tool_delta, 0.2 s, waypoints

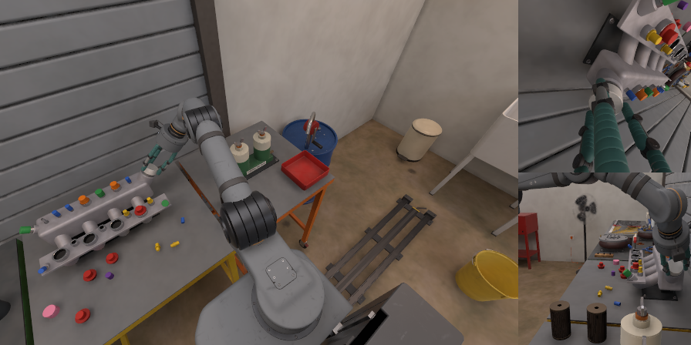R -441 700 633, -65 73 -21, 30 -1 -95, 54. Base. Camera 1710, 0 76 65, 100 0 0

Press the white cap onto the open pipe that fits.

R500501505500500500491 B500500500
